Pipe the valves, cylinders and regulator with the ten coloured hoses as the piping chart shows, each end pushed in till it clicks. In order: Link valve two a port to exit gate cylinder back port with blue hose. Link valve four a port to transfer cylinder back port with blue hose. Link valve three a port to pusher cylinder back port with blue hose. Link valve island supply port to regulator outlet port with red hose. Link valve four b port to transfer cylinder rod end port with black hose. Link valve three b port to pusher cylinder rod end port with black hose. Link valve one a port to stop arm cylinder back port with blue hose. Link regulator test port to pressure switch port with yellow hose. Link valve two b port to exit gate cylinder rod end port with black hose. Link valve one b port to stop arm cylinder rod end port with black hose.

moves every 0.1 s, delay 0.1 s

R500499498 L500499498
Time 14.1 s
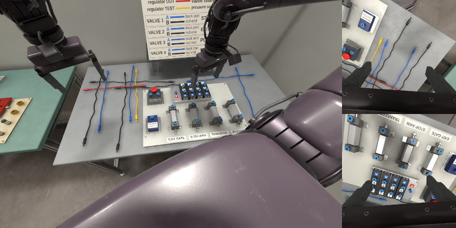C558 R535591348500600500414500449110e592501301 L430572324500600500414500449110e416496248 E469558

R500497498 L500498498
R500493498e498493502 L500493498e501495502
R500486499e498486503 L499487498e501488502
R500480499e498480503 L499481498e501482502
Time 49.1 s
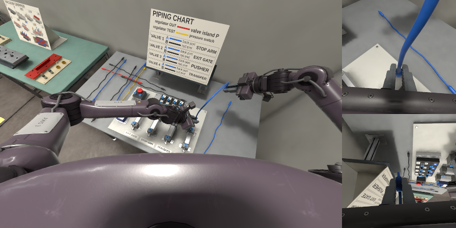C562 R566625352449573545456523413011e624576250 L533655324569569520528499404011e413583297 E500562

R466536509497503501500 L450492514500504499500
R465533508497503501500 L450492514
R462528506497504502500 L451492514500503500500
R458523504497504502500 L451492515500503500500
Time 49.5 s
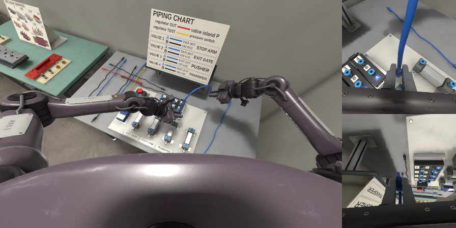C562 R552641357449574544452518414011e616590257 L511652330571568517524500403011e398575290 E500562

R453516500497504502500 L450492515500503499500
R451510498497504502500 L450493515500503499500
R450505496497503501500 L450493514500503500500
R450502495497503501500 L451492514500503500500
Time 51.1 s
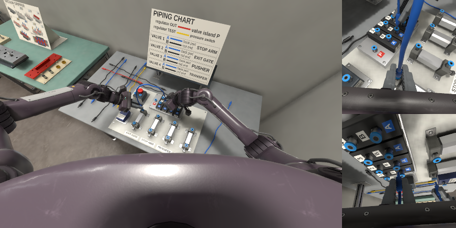C562 R491658354450577540439501421011e581611272 L457659347574567509512499401011e385567280 E500562

hold
hold
R502499499 L502499499
R503499499 L503498500
hold
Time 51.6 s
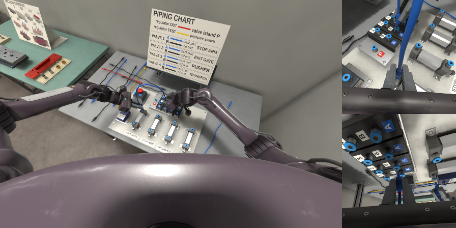C562 R492658354450577540439501421011e581611272 L457659347574567509512499401011e385567280 E500562

L502499499
hold
hold
R502503500 L502503499
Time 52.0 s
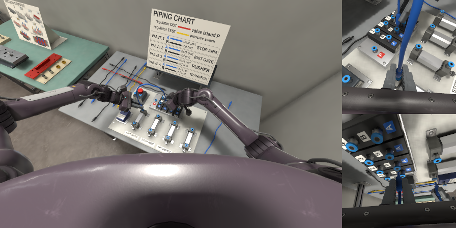C562 R492658354450577540439501421011e582610272 L457659347574567509512499401011e385567280 E500562

R502507501 L502506498
R502507500 L502507498
R501506499 L501505499
R501505499 L501505499
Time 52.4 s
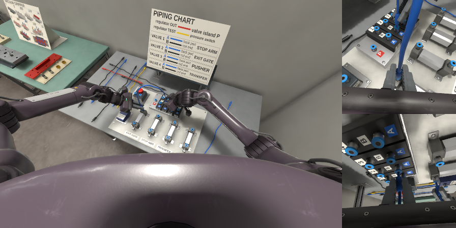C562 R492660355450577540439501421011e581611271 L458661347574567509512499401011e386568281 E500562

R501506499 L501506498
hold
hold
R500504500
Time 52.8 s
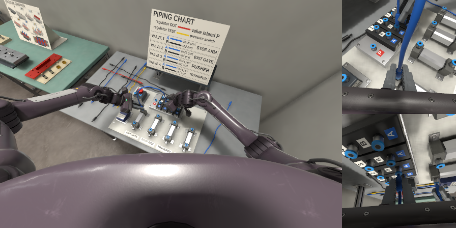C562 R492661355449576540439501421011e581611272 L457663348574567509512500401011e387569282 E500562

hold
hold
L501505498
L501508499
L501509499
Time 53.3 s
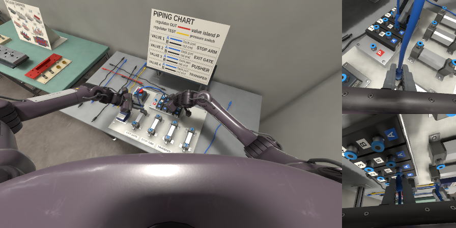C562 R492662355450577540439501421011e581611272 L457663348574566509512500401011e387569282 E500562

L501511498500500501500
R500504500 L501513498
R500507499 L501511499
R500510500
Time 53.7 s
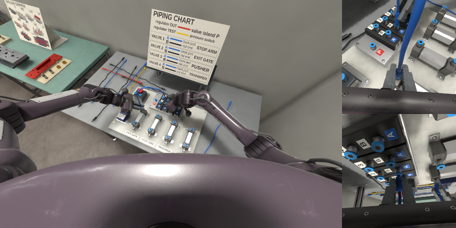C562 R492662356450576540439501421011e581611273 L457664349575566509512500401011e388570283 E500562

R500511500 L501510499
R500512500 L501506499
R500513500 L501503499
L501502498
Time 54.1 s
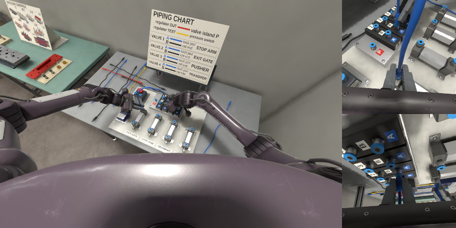C562 R492663357449575541439501421011e581611273 L457664349574566509512500401011e388570284 E500562

hold
R501505499
R501501499
hold
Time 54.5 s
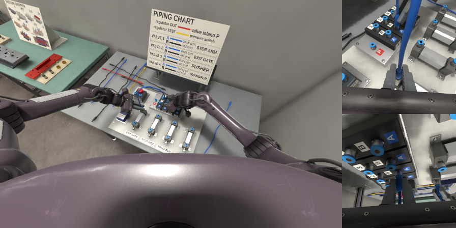C562 R492663356449576540439501421011e581611272 L457664348574566509512500401011e387570283 E500562

hold
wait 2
R501499499 L501499499
R501498499 L501497499
hold
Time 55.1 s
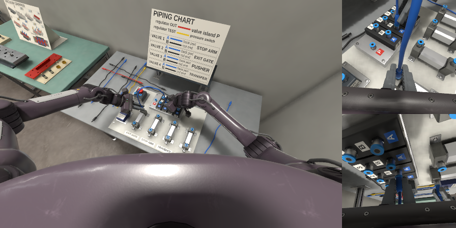C562 R492663355449577540439501421011e581611271 L458664348574567509512500401011e387570282 E500562

hold
L501498499
R501499499
L501499499
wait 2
R501500499500500500513 L501499499500500500513
hold
